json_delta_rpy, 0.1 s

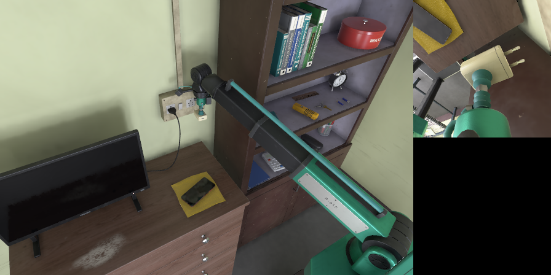R 807 240 306, 0 1 -100, 95 -32 -1, 0. Camera -18 688 1035, 63 -37 -68, -49 -87 1

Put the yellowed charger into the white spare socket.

{"arm": {"position": {"x": 8.2, "y": -0.7, "z": 1.6}, "rotation": {"roll": 0.0, "pitch": 0.1, "yaw": 1.4}}}
